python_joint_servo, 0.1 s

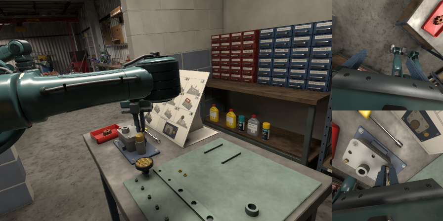R joints 88 34 -93 94 -92 86 -151, 486 -138 81, 0 0 -100, 51 -86 0, 9. L joints 100 77 -80 125 104 -105 50, 337 319 213, 0 0 -100, 0 -100 0, 110. Torso joints 409. Base. Camera 11 -631 376, 75 57 -33, 58 -81 -10
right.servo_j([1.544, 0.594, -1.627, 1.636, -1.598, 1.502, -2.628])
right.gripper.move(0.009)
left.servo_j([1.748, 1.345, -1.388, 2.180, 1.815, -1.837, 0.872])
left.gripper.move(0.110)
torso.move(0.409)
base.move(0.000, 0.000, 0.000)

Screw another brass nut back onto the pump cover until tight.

right.servo_j([1.554, 0.595, -1.633, 1.638, -1.590, 1.501, -2.096])
right.gripper.move(0.000)
left.servo_j([1.753, 1.344, -1.385, 2.178, 1.820, -1.843, 0.873])
torso.move(0.406)
